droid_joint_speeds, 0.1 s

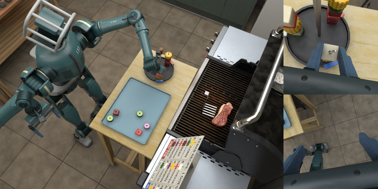R joints 156 82 -105 121 -66 114 -137, 303 -361 285, 29 -1 -96, 0 -100 1, 110. L joints 116 35 -123 88 -92 100 136, 514 327 106, -1 58 -82, 100 1 0, 31. Torso joints 414. Base. Camera 943 -515 1453, -27 40 -87, 83 56 0

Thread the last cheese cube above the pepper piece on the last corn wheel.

[0.00, 0.00, 0.00, 0.00, 0.00, 0.00, 0.00, 0.00, -0.17, -0.01, -0.04, 0.01, -0.10, -0.14, 0.10, 0.77, 0.000, 0.000, 0.000, 0.00]
